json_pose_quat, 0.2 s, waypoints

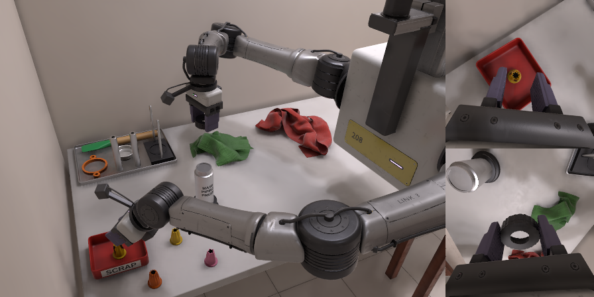R 402 -316 224, 0 0 -100, 19 -98 0, 53. L 694 -161 95, 45 -52 -73, -76 -65 0, 40. Base. Camera 756 454 742, -38 -72 -58, -88 47 1
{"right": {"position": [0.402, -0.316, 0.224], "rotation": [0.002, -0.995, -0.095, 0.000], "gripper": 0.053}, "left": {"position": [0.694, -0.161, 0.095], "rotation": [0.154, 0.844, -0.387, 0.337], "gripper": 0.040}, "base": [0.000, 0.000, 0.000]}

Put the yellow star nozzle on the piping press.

{"right": {"gripper": 0.042}, "left": {"position": [0.648, -0.138, 0.098], "rotation": [0.173, 0.822, -0.433, 0.328], "gripper": 0.050}}
